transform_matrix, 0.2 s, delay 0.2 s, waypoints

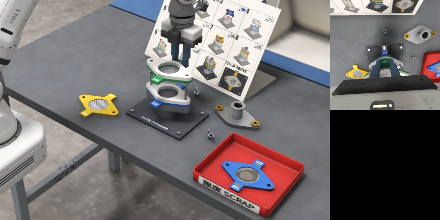R 513 -310 162, 0 0 -100, -6 -100 0, 25. Base. Camera -645 -1010 978, 68 44 -59, 56 -83 2
matrix: 0.998 -0.056 -0.001 0.513 -0.056 -0.998 -0.001 -0.310 -0.001 0.001 -1.000 0.162; gripper: 0.025
base: 0.000 0.000 0.000

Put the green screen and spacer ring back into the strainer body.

matrix: 0.998 -0.064 0.001 0.514 -0.064 -0.998 0.003 -0.309 0.001 -0.003 -1.000 0.153; gripper: 0.000
